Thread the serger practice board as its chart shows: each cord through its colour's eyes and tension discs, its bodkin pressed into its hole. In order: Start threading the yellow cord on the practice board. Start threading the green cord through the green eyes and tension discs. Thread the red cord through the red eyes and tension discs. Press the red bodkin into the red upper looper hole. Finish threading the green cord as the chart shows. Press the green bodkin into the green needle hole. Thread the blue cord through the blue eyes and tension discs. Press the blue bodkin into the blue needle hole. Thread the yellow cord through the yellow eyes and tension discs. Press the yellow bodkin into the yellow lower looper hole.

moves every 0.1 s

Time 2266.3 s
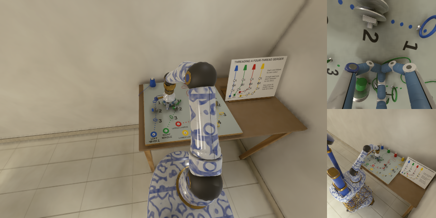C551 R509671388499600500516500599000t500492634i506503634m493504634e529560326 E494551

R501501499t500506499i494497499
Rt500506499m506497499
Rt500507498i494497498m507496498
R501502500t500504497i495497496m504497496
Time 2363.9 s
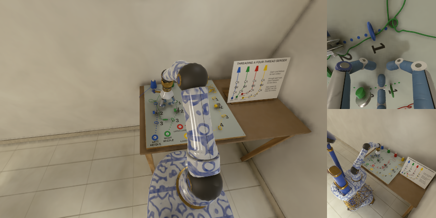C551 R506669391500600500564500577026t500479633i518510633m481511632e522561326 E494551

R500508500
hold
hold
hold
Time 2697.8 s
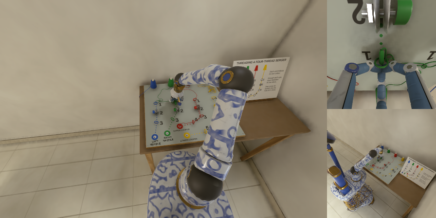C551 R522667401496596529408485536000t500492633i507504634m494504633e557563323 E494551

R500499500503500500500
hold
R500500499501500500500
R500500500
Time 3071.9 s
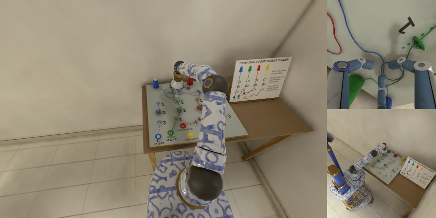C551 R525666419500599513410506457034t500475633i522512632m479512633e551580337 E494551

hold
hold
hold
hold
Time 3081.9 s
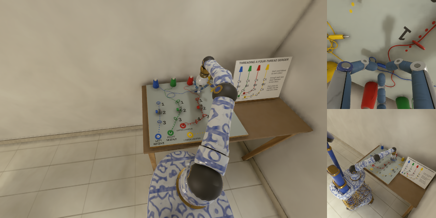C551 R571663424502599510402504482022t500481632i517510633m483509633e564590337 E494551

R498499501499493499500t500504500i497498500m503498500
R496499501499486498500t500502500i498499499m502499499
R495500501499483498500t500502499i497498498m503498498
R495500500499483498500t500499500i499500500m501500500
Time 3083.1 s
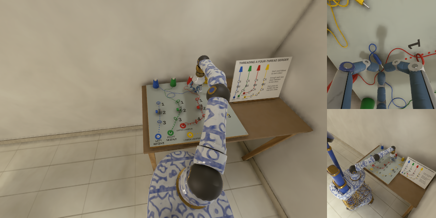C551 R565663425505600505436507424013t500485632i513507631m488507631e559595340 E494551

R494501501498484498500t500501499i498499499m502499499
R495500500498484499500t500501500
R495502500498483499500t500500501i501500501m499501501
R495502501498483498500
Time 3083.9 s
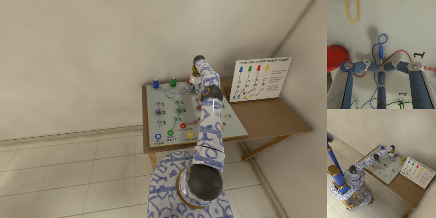C551 R561665425507600502477503403013t500485633i513507632m488507633e554598343 E494551

hold
hold
R499503500500497500500
R499507499500494500500
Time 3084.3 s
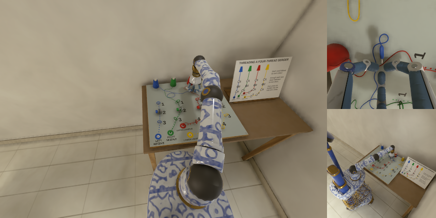C551 R560665425506600502480503402013t500485633i513507632m488507633e554599343 E494551

R499510499
R499509499e505505501
R499509500
R500507500
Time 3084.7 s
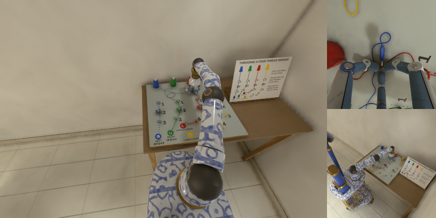C551 R560669425506600502483503402013t500485633i513507632m487507633e556600342 E494551

R500505500
R500504500
hold
hold
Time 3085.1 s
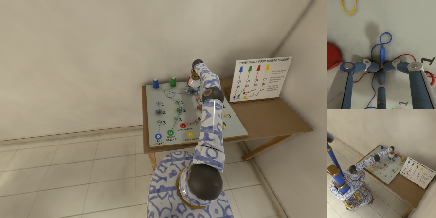C551 R560671425506600502483503402013t500485633i513507632m488507633e556601342 E494551

hold
R500501500
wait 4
R501499500i500501501
R502497499
hold
hold
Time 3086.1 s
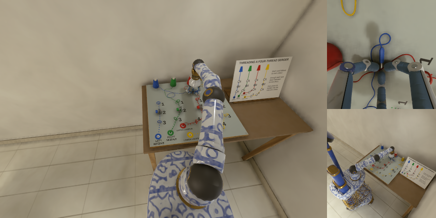C551 R560671425506600502483503402014t500485633i513508633m487507633e557600342 E494551

hold
R500500500t500503500i497498500m503498500
Rt500505500i495497500m505497500
Rt500505500
Rt500505500i495497499m505497500
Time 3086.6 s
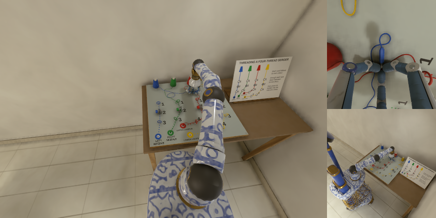C551 R560671425506600502483503402005t500489633i509506633m491505633e557600342 E494551

Rt500505500i495497499m505497500
Rt500505500
Rt500502499i497498498m503498498
Rt500504497i495497496m505497496
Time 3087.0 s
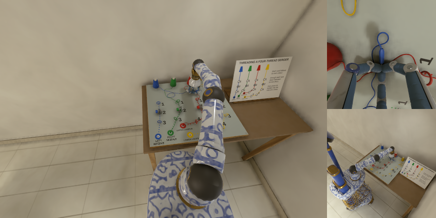C551 R560671425506600502483503402000t500492634i507504634m494504634e557600342 E494551

hold
hold
hold
hold
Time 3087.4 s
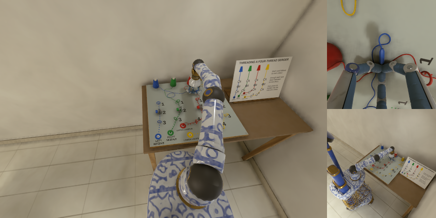C551 R560671425506600502483503402000t500493633i506504633m494504634e557600342 E494551

hold
R500497500
R500495500
R500494500
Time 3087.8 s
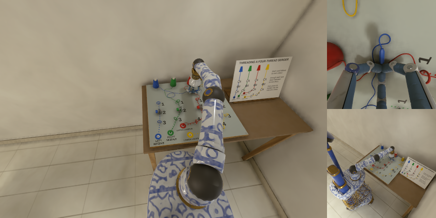C551 R560669425506600502483503402000t500493633i506504633m494504634e557600342 E494551

R500494500
R500494500
R500495500
R500497500
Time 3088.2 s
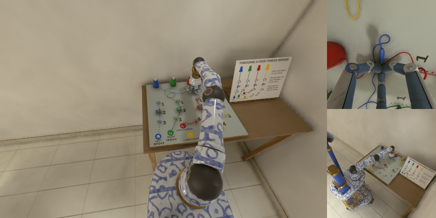C551 R560667425506600502483503402000t500493633i506504633m494504634e556599342 E494551

hold
hold
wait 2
R497497500500502501500
R494494500499506502500
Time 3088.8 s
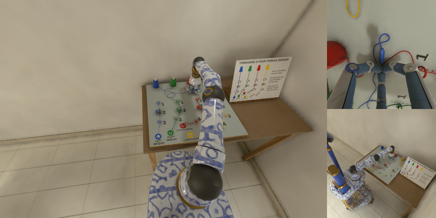C551 R559666425505600502480503402000t500493633i506504633m494504634e556599342 E494551

R492492500499509503500
R491492500499510503500
R489490500499511504500
R488489501499513504500
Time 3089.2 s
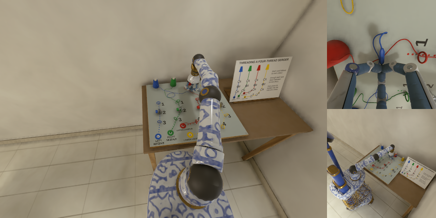C551 R555662425500600500465500406000t500493633i506504633m494504634e553600343 E494551

R487490500499514505500
R486491499499514505500
R485491499500516504500
R484492500501517503500
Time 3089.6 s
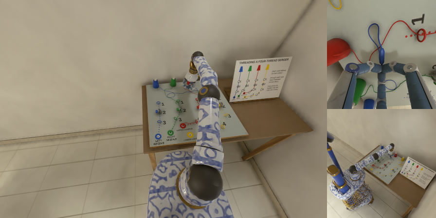C551 R549658425494600501444498417000t500493633i506504633m494504634e551598343 E494551

R485493499501517503500
R484494499501517503500
R484495499501518503500
R484495499501518503500
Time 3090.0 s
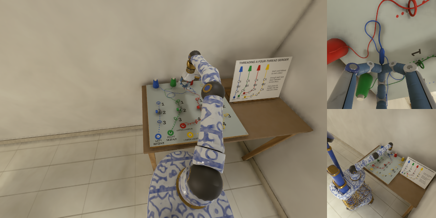C551 R541656425491600505424496435000t500493633i506504633m494504634e553592341 E494551

R483497499501517503500
R483498498501517503500
R483498498501518503500
R482498498501518503500
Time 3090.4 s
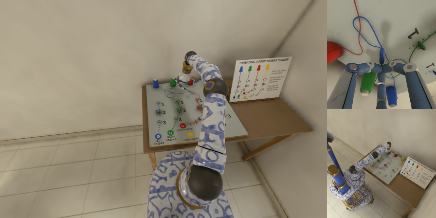C551 R534655424489599509409494458000t500493633i506504633m494504634e553586339 E494551

R482498498501517503500
R482499497501516503500
R483499497501515503500e500491496
R482499497501513502500
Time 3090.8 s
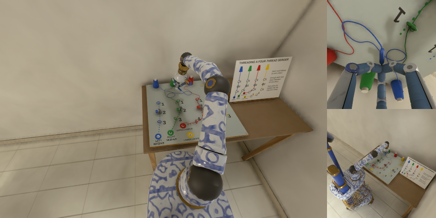C551 R526655423488598514402491481000t500493633i506504633m494504634e553581337 E494551

R482499497502512502500
R482500497502511501500
R483500497502510501500
R482500497502510501500
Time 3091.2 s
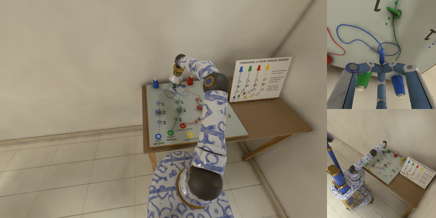C551 R518655422490598518401490497000t500493633i506504633m494504634e550577335 E494551

R483500496501510501500
R482501496501510502500
R482501496502510502500
R483501496502510501500
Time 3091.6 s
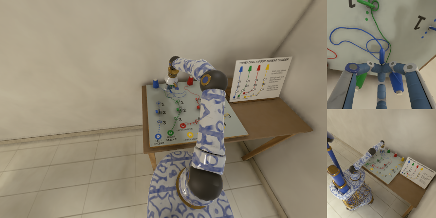C551 R510656420491597522402488512000t500493633i506504633m494504634e546573334 E494551

R483502496502510501500
R482503495501509501500
R483503495501507501500
R483503496502506500500
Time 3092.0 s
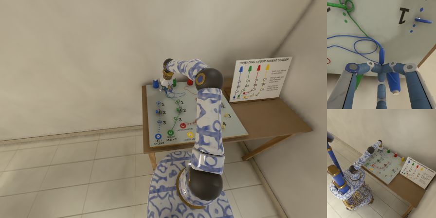C551 R503657419493596526404486525000t500493633i506504633m494504634e541570333 E494551

R483503496502505500500
R483505494502504500500
R484505493502504501500
R485504492502504501500
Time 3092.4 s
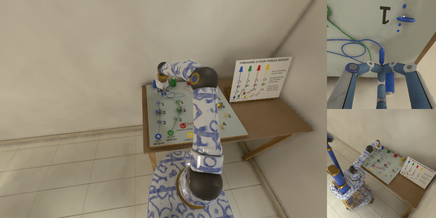C551 R496659416494595529406485531000t500493633i506504633m494504634e535568332 E494551

R486504492501504500500
R487504491501503500500
R490503491
R492502492500501500500
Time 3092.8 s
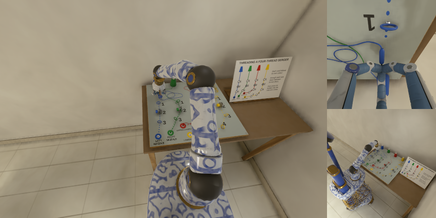C551 R491661413495595531407484534000t500493633i506504633m494504634e531566331 E494551

R493502493e499499499
R495502495
R498501497
R499500499
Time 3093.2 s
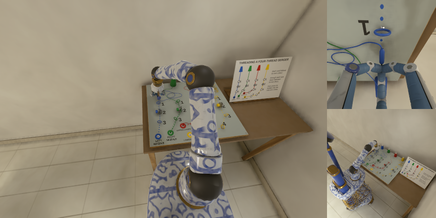C551 R489662411495595531407484534000t500493633i506504633m494504634e531566330 E494551

hold
hold
hold
R500500498501500500500
R500501497502499500500
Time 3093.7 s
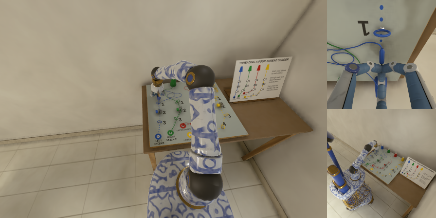C551 R489662410495595532407484534000t500493633i506504633m494504634e531565330 E494551

R500500496502498501500
R501500495502498501500
R501501495502498500500
R500501495
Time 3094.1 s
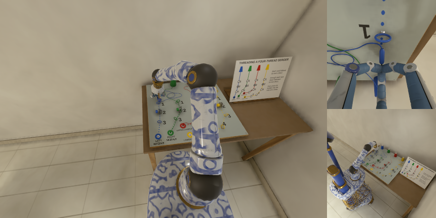C551 R489662409494594534406483531000t500493633i506504633m494504634e531563328 E494551

R500501495
R501501495
R501501494
R502501494
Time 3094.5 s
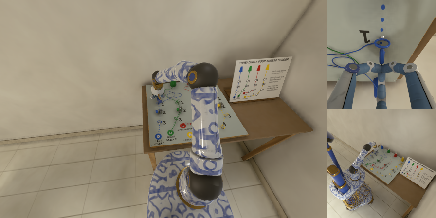C551 R489663406494594534406482531000t500493633i506504633m494504634e531562327 E494551

R501502494499500500500
R501502495
R501501495
R501501494499500500500
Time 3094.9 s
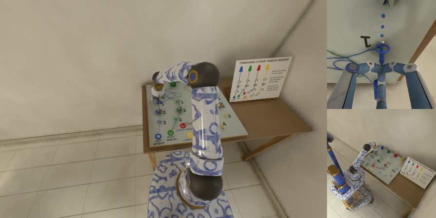C551 R490663404494594533406483531000t500493633i506504633m494504634e532561326 E494551

R501501494
R501502495
R500502495499500499500
R500502494
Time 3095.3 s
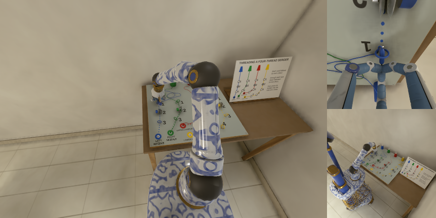C551 R490664401494595532406484531000t500493633i506504633m494504634e531560325 E494551

R501501495499500500500
R501501495499500500500
R501501496499500500500
R500502496499500500500
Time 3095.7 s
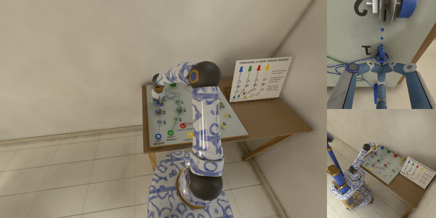C551 R490665399494595531406484531000t500493633i506504633m494504634e532559325 E494551

R500502497
R500502498499500500500
R501502498
R501502498
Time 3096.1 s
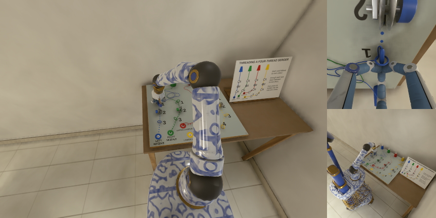C551 R490666398494595530406484532000t500493633i506504633m494504634e532559325 E494551

R500501499
R500501500
R500501500
hold
hold
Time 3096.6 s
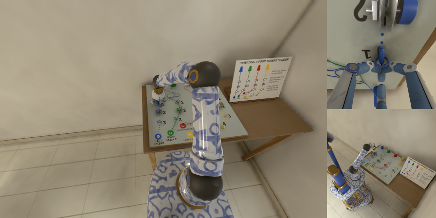C551 R490667398494595530406484531000t500493633i506504633m494504634e532560325 E494551

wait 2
R500500499
R500500499500501500500
R500500499501502500500
R500499499501502500500
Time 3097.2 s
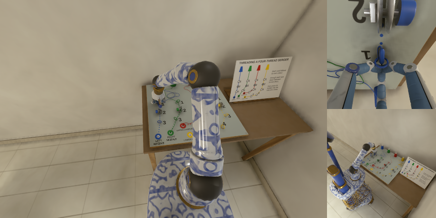C551 R490667398495595531407484533000t500493633i506504633m494504634e531559325 E494551

R500499498501502500500
R501500498
Ri496497497
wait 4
R500501500i495496497
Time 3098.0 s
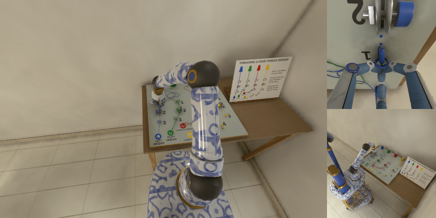C551 R491667397495595531407484534000t500493633i506504633m494504634e530558324 E494551

hold
hold
R500500499i496497497
hold
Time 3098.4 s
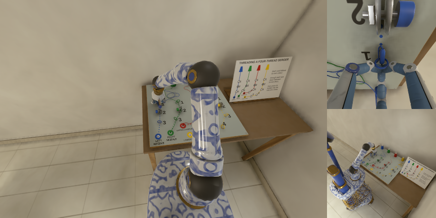C551 R491667397495595531407484534000t500493633i506504633m494504634e530559324 E494551

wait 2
Rt500502499i498498498m503498498
Rt500500499i500499499m501500499
Rt500495499i504502499m496502499
Rt500493499i506503499m494503498
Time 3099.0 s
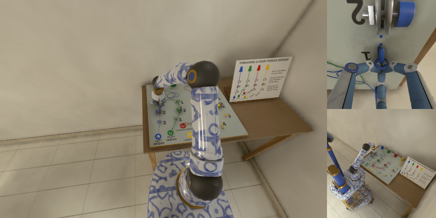C551 R491667397495595531407484534003t500490632i508505633m492505633e530559324 E494551

Rt500493500m495503499
Rt500494500i505502500m497502500
hold
Ri503500500
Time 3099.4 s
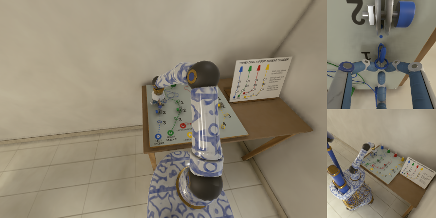C551 R491667397495595531407484534014t500484632i512508632m488507632e530559324 E494551

hold
Rt500501500i499498499m502499499
Rt500503499i497497498m503498498
hold
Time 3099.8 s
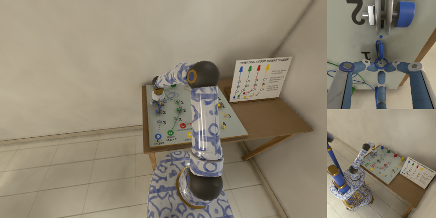C551 R491667397495595531407484534011t500485632i512507631m490506631e530559324 E494551

hold
hold
Ri499498500
Rt500502500
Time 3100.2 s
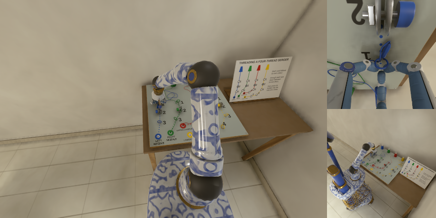C551 R491667397495595531407484534009t500486632i510507631m491505631e530559324 E494551

hold
Rm501500500
hold
Ri500499500m500500501
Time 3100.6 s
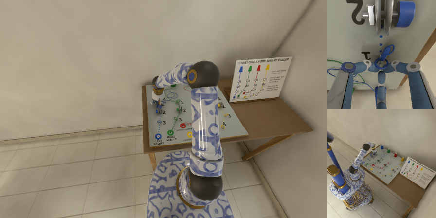C551 R491667397495595531407484534007t500487632i510507631m492505631e530559324 E494551

Rm498501501
Ri501500500
Ri500499500m500500501
hold
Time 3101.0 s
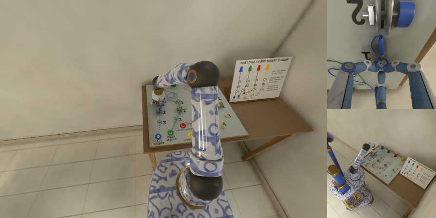C551 R491667397495595531407484534009t500487632i510507632m490506632e530559324 E494551

hold
hold
hold
Rt500499500i501500500m498501500
